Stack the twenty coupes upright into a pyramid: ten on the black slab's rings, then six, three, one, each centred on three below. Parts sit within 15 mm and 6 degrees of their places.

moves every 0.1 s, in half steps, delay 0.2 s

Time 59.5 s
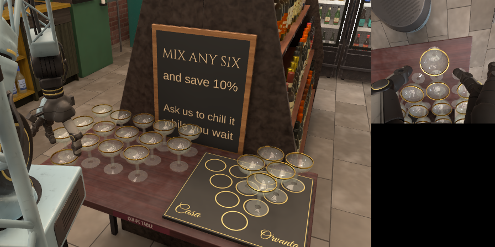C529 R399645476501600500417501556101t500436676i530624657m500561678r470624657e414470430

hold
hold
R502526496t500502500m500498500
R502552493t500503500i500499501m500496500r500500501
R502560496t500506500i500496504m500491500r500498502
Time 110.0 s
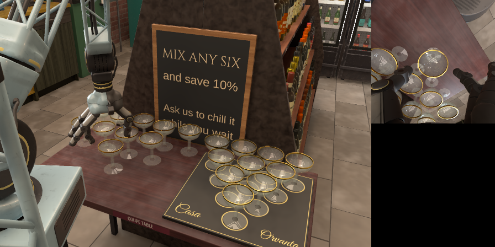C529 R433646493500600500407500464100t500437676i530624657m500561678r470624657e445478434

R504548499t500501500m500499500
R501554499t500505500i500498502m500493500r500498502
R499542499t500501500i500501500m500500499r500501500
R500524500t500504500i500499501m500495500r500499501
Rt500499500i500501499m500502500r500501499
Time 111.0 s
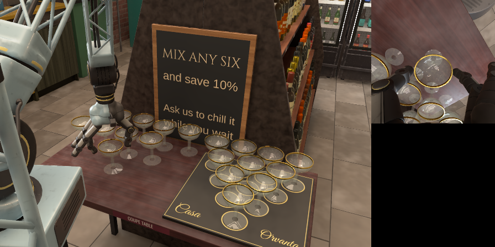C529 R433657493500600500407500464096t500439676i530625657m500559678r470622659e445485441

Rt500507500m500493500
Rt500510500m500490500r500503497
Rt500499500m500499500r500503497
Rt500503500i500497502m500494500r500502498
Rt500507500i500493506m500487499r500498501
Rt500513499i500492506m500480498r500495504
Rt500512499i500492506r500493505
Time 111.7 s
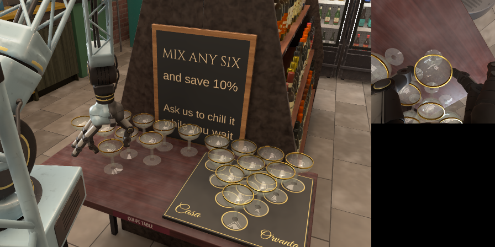C529 R433657493500600500407500464083t500445676i530623658m500551678r470620661e445485441

R500496500t500514499i500492506m500481498r500495504
R500484500t500513499i500492505m500482498r500497502
R504464499t500512499i500492505r500499500
R517436495i500492505m500483497
R534414493t500511499i500493504
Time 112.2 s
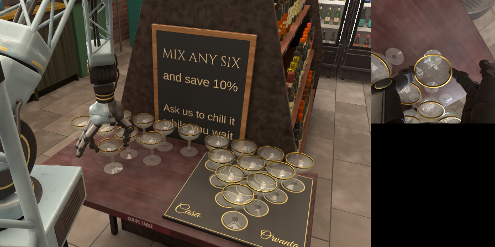C529 R433655493500600500407500464079t500447676i530610667m500549678r470608670e445484440

R551406491i500493504
R564410488i500493504m500483498r500505497e525454426
R573414488
R577420487i500494503
R589440485
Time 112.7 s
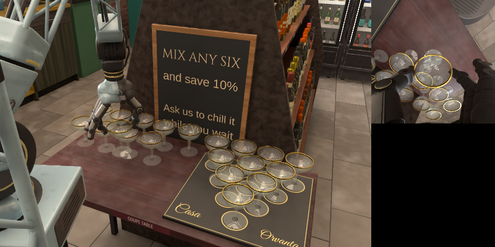C529 R445634491500600501407500464079t500447676i530600674m500550678r470604673e451472424

R600462483
R606480483
R609490480
R610494479
R610494479499500499500
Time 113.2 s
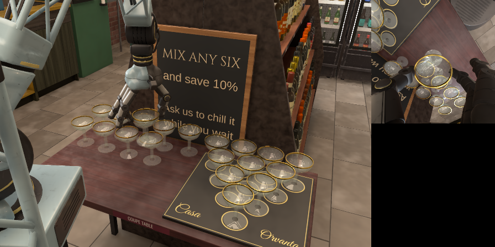C529 R469622487500600501407500464079t500448676i530595676m500550678r470608671e459467410

R610490482
R607490481
R609492480
R609492480
R609492480
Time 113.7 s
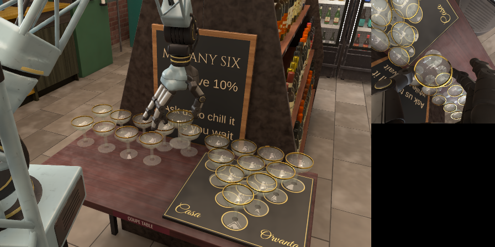C529 R498620482500600500407500464079t500448676i530595676m500550678r470608670e471470404

R609492480
R609494480
R609494483
R607494481
R609492480
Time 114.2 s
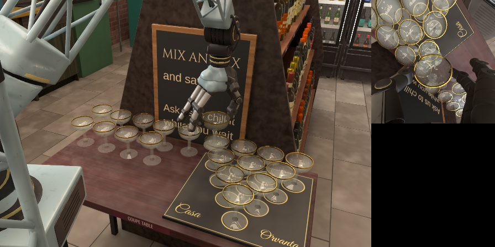C529 R526619477500600500407500464079t500448676i530595676m500550678r470608670e483475398

R609492480
R609492480
R609494480
R607494481
R604494481
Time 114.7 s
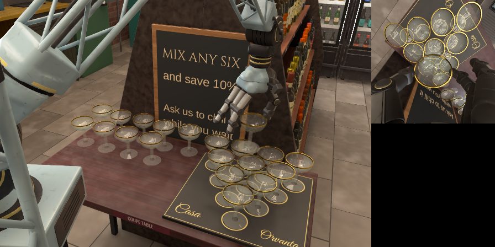C529 R555618472499600500407499464079t500448676i530595676m500550678r470608670e496483395

R597496482
R576500486
R549504491
R521504497
hold
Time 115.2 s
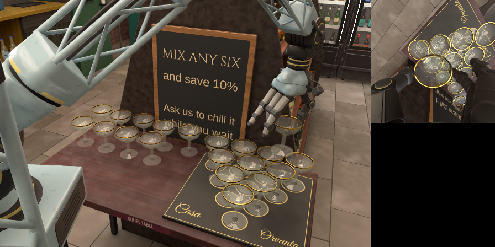C529 R579618467499600500407499464079t500448676i530595676m500550678r470608670e507495393

hold
hold
hold
hold
R500512500
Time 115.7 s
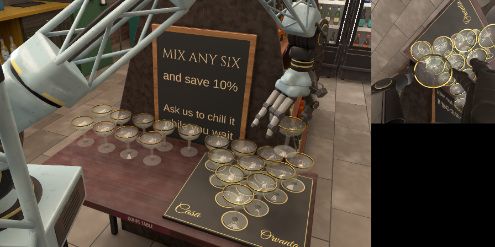C529 R581618467500600500407500464079t500448676i530595676m500550678r470608670e508496393

R501526499500500497500
R501534499
R500530500
R499522501
R499512501
R500502500
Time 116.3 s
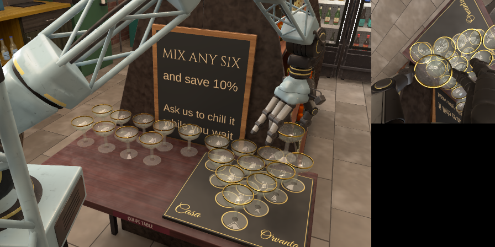C529 R581624467501600500407501464079t500448676i530595676m500550678r470608670e510499394

hold
R500498500
hold
hold
hold
R499500499t500505500m500492500
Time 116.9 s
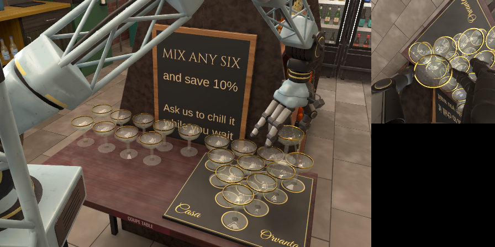C529 R581626467501600500407501464079t500448676i530595676m500550678r470608670e510499395

Rt500501500m500499500
R500498500t500499500m500501500
Rt500499500
Rt500499500
Rt500499500m500501500
Rt500495500i500502499m500504500r500501499
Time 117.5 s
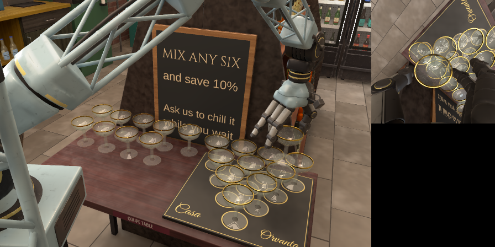C529 R581627467501600500407501464083t500446676i530595676m500552678r470608670e510500395

Rt500490500i500514492m500509500r500508494
Ri500520489r500511492
Rt500495500i500518490m500504500r500510492
R499498499i500513491m500502500r500506495
R499484499i500510492r500507494
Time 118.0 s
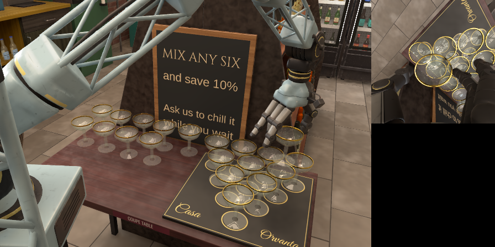C529 R581626467501600500407501464095t500440676i530602672m500558679r470609670e510499395

R497464500i500508493r500509493
R486444505
R467436511
R437454522
R411482532
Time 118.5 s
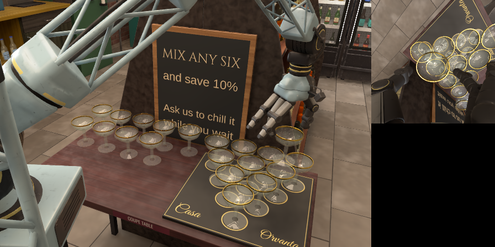C529 R580620467501600500407501464101t500437676i530623658m500561679r470623658e508496394

R396504537
R395512536
R396522534
R398528536
R399534537
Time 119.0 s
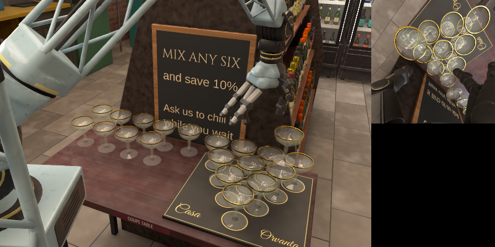C529 R558615475502600500407502464101t500437676i530624657m500561679r470624657e497485396

R399532537500498503500
R398532536
R398532536
R398532536501500501500
R398532536
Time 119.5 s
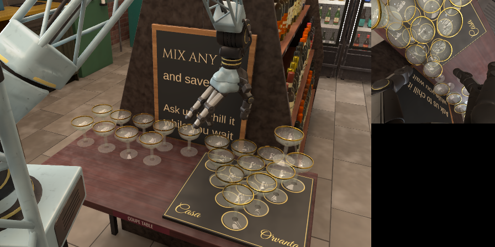C529 R532623485501600500407501463101t500437676i530624657m500561679r470624657e488482404

R399532534
R398532536
R398532536
R399534537
R399534534
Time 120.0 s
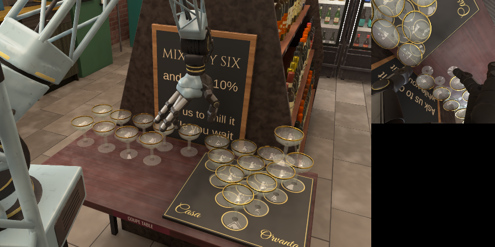C529 R505632494501600501407501463101t500437676i530624657m500561679r470624657e480481415

R398532536
R399532534
R406534533
R431530525
R457522515
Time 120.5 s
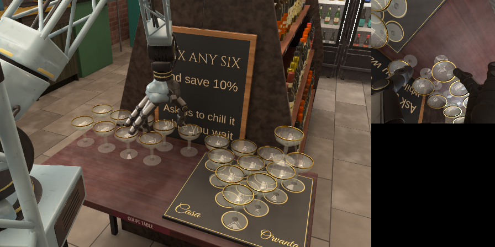C529 R478641503501600501407501463101t500437676i530624657m500561679r470624657e469484427

R481512506
hold
hold
hold
hold
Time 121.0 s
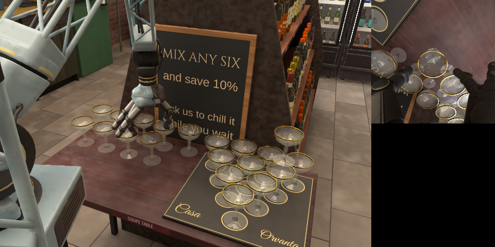C529 R468646507501600500407501463101t500437676i530624657m500561679r470624657e464486434

R500524503t500501500m500500499
R500548503m500499500
R500558503t500505500i500497503m500493500r500498501
R500544500t500500499i500501500m500499500r500500499
R499524499t500504500i500499501m500494500r500499501
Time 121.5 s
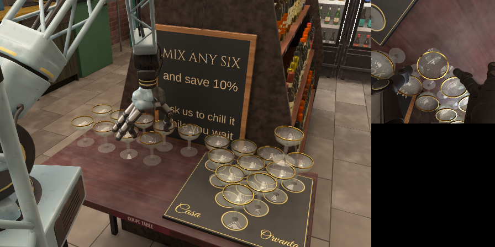C529 R468650507500600500407501463100t500437676i530624657m500561678r470624657e465489436

R500508500t500499500i500501499m500502500r500502498
Ri500501499r500501499
Ri500504497
Rt500501500i500503497m500498500
Rt500505500m500494500
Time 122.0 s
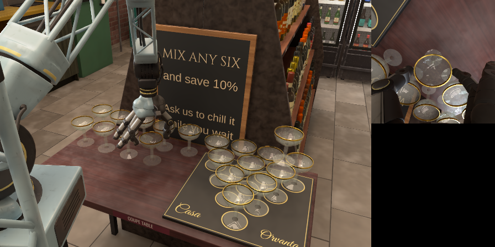C529 R468657507501600501407501463095t500439676i530622659m500558678r470624657e466493439

Rt500508500m500491500
Rt500511500m500490500
Rt500501500i500499501m500497500r500499501
Rt500504500i500494505m500492499r500497503
Rt500509499i500493506m500484498r500494505
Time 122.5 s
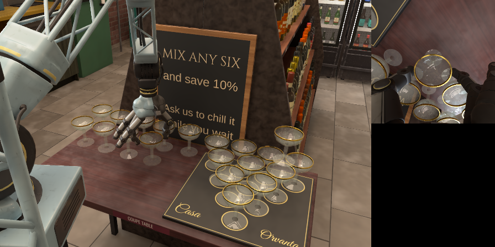C529 R468657507501600501407501463082t500446676i530625657m500551678r470624657e466493439

Rt500510499i500492506m500483498r500492506
Rt500514499i500492506m500481498r500492506
R500496500i500492506r500492506
R500484500t500513499i500492505r500492505
R506464497t500512499i500492505r500492505
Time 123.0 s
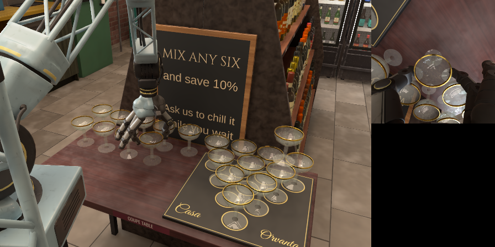C529 R468657507501600501407501463080t500446676i530616664m500549678r470616663e466493439

R522442488500502500500i500492505m500482497r500492505
R542426475499506501500t500511499i500492505r500493504
R564426461499510501500i500492505r500493504
R577434454500514500500i500492504m500483498r500493504
R583442452500516500500
